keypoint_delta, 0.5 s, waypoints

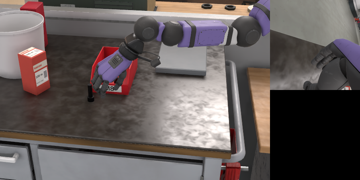R -87 665 1123, -19 92 33, -77 7 -63, 40, tips 15 20 122, 21 75 123, 4 75 123, -12 76 120, -28 77 107. Base. Camera 1735, 0 51 86, 100 1 0

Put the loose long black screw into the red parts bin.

R466545567445469533452461538t500501500r500500500l500500500 B500500500
